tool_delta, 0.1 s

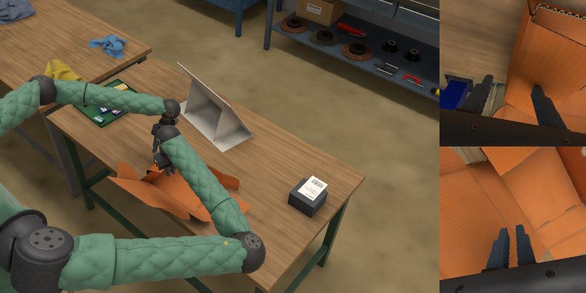R -182 1264 1106, -5 99 10, 84 -1 54, 12. L -245 1356 1293, -23 91 -34, 80 -2 -60, 58. Base. Camera 2251, 1 71 70, 100 -1 0

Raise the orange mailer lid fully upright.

R491451475499503511499 L501499503501500499501 B500500500
